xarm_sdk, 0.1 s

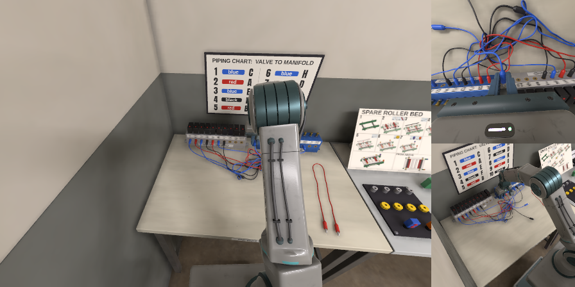R 657 -57 135, 20 -2 -98, 11 99 0, 12. Base. Camera 7 147 707, 75 -2 -66, -2 -100 0
arm.set_servo_cartesian([656.7, -57.0, 135.2, -179.9, 11.9, 173.8])
arm.set_gripper_position(92)
base.move(0.0, 0.0, 0.0)

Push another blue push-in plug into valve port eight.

arm.set_servo_cartesian([687.1, -0.7, 133.1, -180.0, 12.0, 174.0])
arm.set_gripper_position(1)
